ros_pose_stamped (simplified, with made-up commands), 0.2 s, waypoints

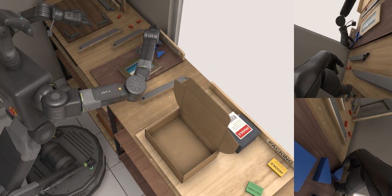R 744 -179 29, 58 -21 -79, 34 94 0, 34, tips 15 13 124, 15 81 125, 6 44 74, -10 40 66, -21 39 59. L 491 117 135, 58 -3 -81, -44 83 -34, 34, tips 15 -13 124, 15 -81 125, 6 -43 75, -10 -40 66, -22 -39 59. Base. Camera -170 -875 1158, 42 36 -83, 65 -76 0
right_pose: {position: {x: 0.7439, y: -0.1791, z: 0.0285}, orientation: {x: 0.165, y: 0.931, z: -0.055, w: 0.320}}
right_gripper: {position: 0.0339}
right_thumb: {thumb_x: 0.0153, thumb_y: 0.0132, thumb_z: 0.1241}
right_index: {index_x: 0.0149, index_y: 0.0806, index_z: 0.1254}
right_middle: {middle_x: 0.0062, middle_y: 0.0435, middle_z: 0.0739}
right_ring: {ring_x: -0.0097, ring_y: 0.0404, ring_z: 0.0660}
right_little: {little_x: -0.0212, little_y: 0.0394, little_z: 0.0593}
left_pose: {position: {x: 0.4909, y: 0.1171, z: 0.1347}, orientation: {x: -0.272, y: 0.912, z: -0.103, w: 0.289}}
left_gripper: {position: 0.0341}
left_thumb: {thumb_x: 0.0147, thumb_y: -0.0130, thumb_z: 0.1243}
left_index: {index_x: 0.0151, index_y: -0.0808, index_z: 0.1251}
left_middle: {middle_x: 0.0060, middle_y: -0.0434, middle_z: 0.0747}
left_ring: {ring_x: -0.0101, ring_y: -0.0401, ring_z: 0.0662}
left_little: {little_x: -0.0217, little_y: -0.0391, little_z: 0.0595}
base: {forward: 0.0000, left: 0.0000, turn_left: 0.000}

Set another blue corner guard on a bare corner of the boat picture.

right_pose: {position: {x: 0.7439, y: -0.1792, z: 0.0285}, orientation: {x: 0.165, y: 0.931, z: -0.056, w: 0.320}}
right_gripper: {position: 0.0267}
right_thumb: {thumb_x: 0.0153, thumb_y: 0.0182, thumb_z: 0.1241}
right_index: {index_x: 0.0149, index_y: 0.0755, index_z: 0.1254}
right_middle: {middle_x: 0.0062, middle_y: 0.0439, middle_z: 0.0734}
right_ring: {ring_x: -0.0097, ring_y: 0.0406, ring_z: 0.0660}
right_little: {little_x: -0.0214, little_y: 0.0399, little_z: 0.0588}
left_pose: {position: {x: 0.4910, y: 0.1171, z: 0.1345}, orientation: {x: -0.272, y: 0.912, z: -0.103, w: 0.288}}
left_gripper: {position: 0.0343}
left_thumb: {thumb_x: 0.0147, thumb_y: -0.0128, thumb_z: 0.1243}
left_index: {index_x: 0.0151, index_y: -0.0810, index_z: 0.1252}
left_middle: {middle_x: 0.0065, middle_y: -0.0434, middle_z: 0.0745}
left_ring: {ring_x: -0.0102, ring_y: -0.0402, ring_z: 0.0656}
left_little: {little_x: -0.0208, little_y: -0.0394, little_z: 0.0594}
base: {forward: -0.0001, left: 0.0000, turn_left: 0.000}
